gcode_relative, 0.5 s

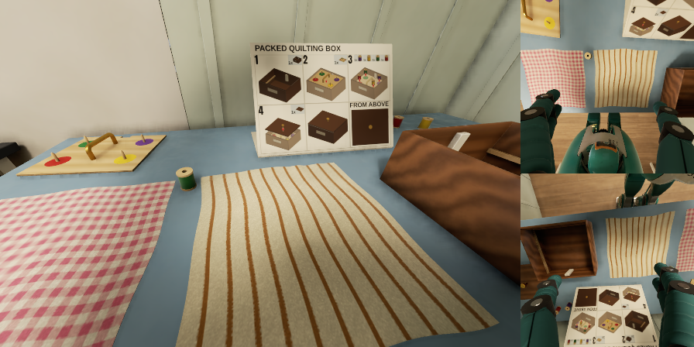R 340 -275 382, 2 0 -100, 0 100 0, 126, tips 0 -75 146, 12 74 147, -12 74 147. L 435 -3 396, 2 0 -100, 0 -100 0, 126, tips 0 75 145, 12 -74 147, -12 -74 147. Base. Head -9 34. Camera 195 -13 240, 82 -12 -57, -15 -99 0

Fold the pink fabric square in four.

T1 G91 G1 X2.6 Y-0.4 Z-0.8 A-0.3 B0.9 C0.0 S126.1
T2 G91 G1 X3.3 Y0.1 Z-2.0 A0.2 B1.1 C0.0 S126.1
